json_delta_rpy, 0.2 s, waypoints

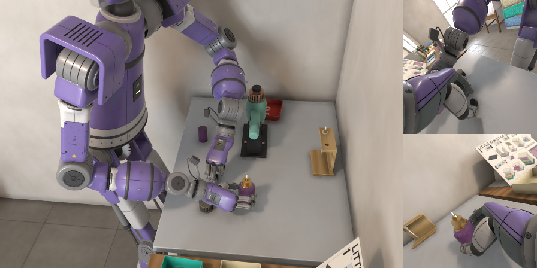R 390 -26 44, 44 77 -47, 87 -50 0, 45, tips 15 17 124, 24 76 125, 6 77 125, -10 43 56. L 266 36 27, -1 0 -100, 0 100 0, 33, tips 15 -23 124, 23 -71 125, 6 -71 125, -10 -40 66. Base. Camera 676 -915 1075, -33 69 -65, 92 39 -5

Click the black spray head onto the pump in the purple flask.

{"right": {"position": {"x": 0.0, "y": 0.0, "z": 0.1}, "grip": 0.32, "thumb": {"thumb_x": 2.4, "thumb_y": 30.0, "thumb_z": -8.0}, "index": {"index_x": -1.4, "index_y": -15.1, "index_z": -3.0}, "middle": {"middle_x": 0.2, "middle_y": -14.2, "middle_z": -3.9}, "ring": {"ring_x": 0.0, "ring_y": 0.0, "ring_z": -0.1}}, "left": {"position": {"x": -0.4, "y": 0.9, "z": -11.0}, "rotation": {"roll": 0.0, "pitch": 0.0, "yaw": -0.1}, "grip": 0.12, "thumb": {"thumb_x": 0.0, "thumb_y": -11.0, "thumb_z": 0.0}, "index": {"index_x": 0.0, "index_y": 12.0, "index_z": 0.0}, "middle": {"middle_x": 0.0, "middle_y": 12.0, "middle_z": 0.0}, "ring": {"ring_x": 0.0, "ring_y": 0.0, "ring_z": 0.1}}, "base": {"forward": -0.2, "left": 0.0, "turn_left": 0.0}}
